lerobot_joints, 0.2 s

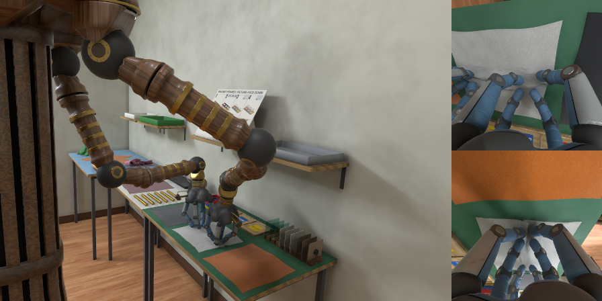R joints 42 63 -120 92 63 -54 -66, 593 -108 21, 3 20 -98, -61 78 14, 20, tips 0 -18 179, 22 2 179, 0 22 179, -20 0 179. L joints -61 23 67 84 -10 -96 -56, 613 55 22, -3 -20 -98, -62 77 -14, 42, tips 0 40 177, 22 0 179, 0 -22 179, -23 0 179. Torso joints 461. Base. Camera -209 -1042 627, 65 74 -17, 76 -65 5
{"right_j1.pos": 42.3, "right_j2.pos": 62.7, "right_j3.pos": -119.6, "right_j4.pos": 91.7, "right_j5.pos": 62.9, "right_j6.pos": -53.8, "right_j7.pos": -65.8, "right_grip.pos": 10, "right_thumb_x.pos": 0.0, "right_thumb_y.pos": -17.8, "right_thumb_z.pos": 178.8, "right_index_x.pos": 22.1, "right_index_y.pos": 1.7, "right_index_z.pos": 178.6, "right_middle_x.pos": 0.0, "right_middle_y.pos": 22.1, "right_middle_z.pos": 179.1, "right_ring_x.pos": -20.2, "right_ring_y.pos": 0.0, "right_ring_z.pos": 179.1, "left_j1.pos": -61.1, "left_j2.pos": 23.3, "left_j3.pos": 66.9, "left_j4.pos": 84.1, "left_j5.pos": -9.6, "left_j6.pos": -96.3, "left_j7.pos": -56.3, "left_grip.pos": 22, "left_thumb_x.pos": 0.0, "left_thumb_y.pos": 39.7, "left_thumb_z.pos": 176.8, "left_index_x.pos": 21.7, "left_index_y.pos": 0.0, "left_index_z.pos": 179.3, "left_middle_x.pos": 0.0, "left_middle_y.pos": -21.9, "left_middle_z.pos": 179.3, "left_ring_x.pos": -23.0, "left_ring_y.pos": -0.5, "left_ring_z.pos": 179.0, "t1.pos": 460.5, "forward.pos": 0.0, "left.pos": 0.0, "turn_left.pos": 0.0}

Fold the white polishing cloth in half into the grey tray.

{"right_j1.pos": 42.7, "right_j2.pos": 62.6, "right_j3.pos": -119.9, "right_j4.pos": 91.7, "right_j5.pos": 62.9, "right_j6.pos": -53.5, "right_j7.pos": -66.1, "right_grip.pos": 6, "right_thumb_x.pos": 0.0, "right_thumb_y.pos": -12.8, "right_thumb_z.pos": 178.8, "right_index_x.pos": 17.1, "right_index_y.pos": -0.3, "right_index_z.pos": 178.6, "right_middle_x.pos": 0.0, "right_middle_y.pos": 16.1, "right_middle_z.pos": 179.1, "right_ring_x.pos": -14.2, "right_ring_y.pos": 0.0, "right_ring_z.pos": 179.1, "left_j1.pos": -60.8, "left_j2.pos": 22.9, "left_j3.pos": 67.0, "left_j4.pos": 83.9, "left_j5.pos": -9.1, "left_j6.pos": -95.6, "left_j7.pos": -57.1, "left_grip.pos": 22, "left_thumb_x.pos": 0.0, "left_thumb_y.pos": 46.1, "left_thumb_z.pos": 179.2, "left_index_x.pos": 15.7, "left_index_y.pos": 0.0, "left_index_z.pos": 179.3, "left_middle_x.pos": 0.0, "left_middle_y.pos": -15.9, "left_middle_z.pos": 179.3, "left_ring_x.pos": -18.0, "left_ring_y.pos": -0.5, "left_ring_z.pos": 179.0, "t1.pos": 460.0, "forward.pos": 0.1, "left.pos": 0.1, "turn_left.pos": 0.0}
